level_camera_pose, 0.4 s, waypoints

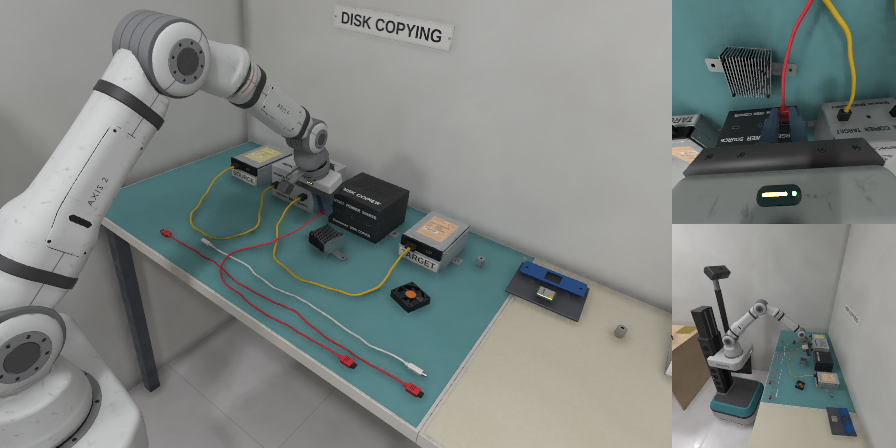R 10 562 941, 21 94 28, -79 -1 61, 14. Base. Camera 637, 4 54 84, 100 -7 0
R503641485521594528421499561014 B500500500

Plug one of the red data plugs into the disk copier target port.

R504644487521594528421499561000
